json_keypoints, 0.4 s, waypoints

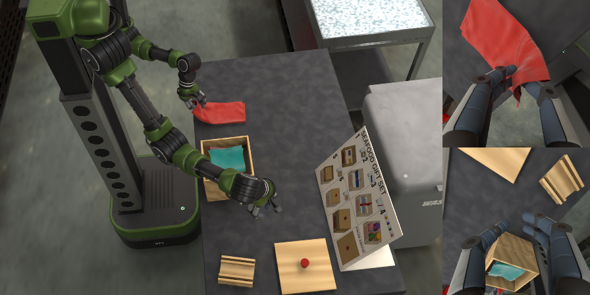R 509 -571 202, 0 0 -100, -82 -58 0, 21, tips 0 -20 146, 12 18 146, -12 18 147. L 313 23 77, 31 8 -95, -77 -56 -30, 0, tips 0 5 147, 12 -7 148, -12 -6 148. Base. Camera 404 -1271 1566, -1 58 -81, 99 -8 -7
{"right": {"points": [508.7, -571.5, 322.1, 525.5, -559.5, 202.1, 492.1, -583.2, 202.1], "thumb": [0.0, -19.7, 145.7], "index": [11.5, 18.4, 146.2], "middle": [-11.5, 18.4, 147.0]}, "left": {"points": [276.4, 12.8, 190.3, 305.7, 17.2, 73.6, 321.1, 28.4, 79.6], "thumb": [0.0, 5.1, 146.8], "index": [11.5, -7.3, 147.8], "middle": [-11.5, -6.5, 147.7]}, "base": [0.0, 0.0, 0.000]}

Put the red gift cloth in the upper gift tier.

{"right": {"points": [508.7, -571.6, 322.0, 525.5, -559.6, 202.0, 492.0, -583.3, 202.0], "thumb": [0.0, -19.9, 145.4], "index": [11.5, 18.5, 146.1], "middle": [-11.5, 18.4, 146.2]}, "left": {"points": [348.0, -9.1, 281.9, 364.3, -13.1, 162.7, 373.5, 4.5, 165.0], "thumb": [0.0, -9.5, 139.4], "index": [11.5, 5.0, 142.3], "middle": [-11.5, 5.0, 142.3]}, "base": [0.2, 0.0, 0.000]}
